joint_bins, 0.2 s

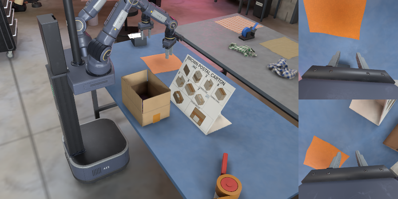R joints -27 47 -41 85 11 55 49, 535 -209 191, 0 0 -100, -84 -54 0, 46. L joints -20 52 -26 78 1 53 -91, 564 179 154, -1 0 -100, -100 5 1, 51. Torso joints 590. Base. Camera -367 -1591 1083, 38 69 -61, 88 -47 1

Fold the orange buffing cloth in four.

125 147 127 115 140 128 158 107 129 140 132 115 129 129 131 118 128 128 128 128
